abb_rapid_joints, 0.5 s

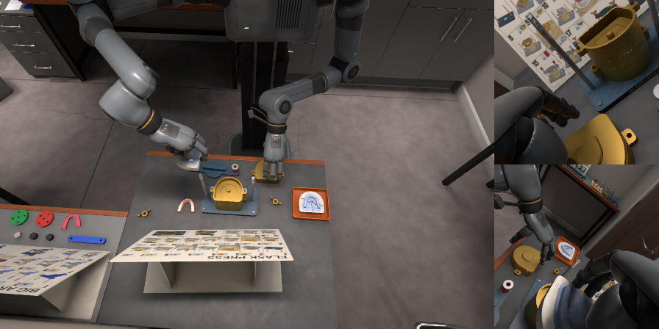R joints 40 82 -38 113 114 -65 -46, 512 -241 276, -1 0 -100, 19 98 -1, 74, tips 16 2 123, 28 92 124, 6 93 124, -14 42 56. L joints 3 17 -56 110 -19 -76 57, 428 3 64, 0 1 -100, -100 6 0, 96, tips 17 11 122, 29 -103 125, 6 -105 125, -18 -105 121. Torso joints 804. Base. Camera 931 -74 926, -50 0 -86, 0 100 0
T_ROB_R: MoveAbsJ [40.4,82.1,-37.7,112.5,114.0,-64.8,-46.2], vmax, fine, tool0;
T_ROB_R: g_MoveTo 73.5;
T_ROB_R: Set_thumb [16.4,2.4,123.4];
T_ROB_R: Set_index [27.7,92.1,124.4];
T_ROB_R: Set_middle [5.6,92.8,124.5];
T_ROB_R: Set_ring [-13.5,42.4,56.3];
T_ROB_L: MoveAbsJ [2.6,17.1,-55.8,110.0,-19.2,-76.5,57.3], vmax, fine, tool0;
T_ROB_L: g_MoveTo 96.0;
T_ROB_L: Set_thumb [17.4,11.4,122.4];
T_ROB_L: Set_index [28.7,-102.7,124.6];
T_ROB_L: Set_middle [5.6,-105.3,124.8];
T_ROB_L: Set_ring [-17.8,-104.8,121.5];
Set_torso [804.3];
Set_base [0.0,0.0,0.0];

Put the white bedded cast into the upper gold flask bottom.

T_ROB_R: MoveAbsJ [40.4,84.6,-45.1,127.9,78.7,-48.5,11.8], vmax, fine, tool0;
T_ROB_R: g_MoveTo 58.5;
T_ROB_R: Set_thumb [17.6,18.1,123.3];
T_ROB_R: Set_index [26.7,83.3,124.7];
T_ROB_R: Set_middle [5.6,85.9,123.8];
T_ROB_R: Set_ring [-13.4,42.5,56.2];
T_ROB_L: Set_thumb [17.2,12.2,122.3];
T_ROB_L: Set_index [28.6,-104.8,123.9];
T_ROB_L: Set_middle [5.6,-105.1,124.8];
T_ROB_L: Set_ring [-18.0,-104.8,121.4];
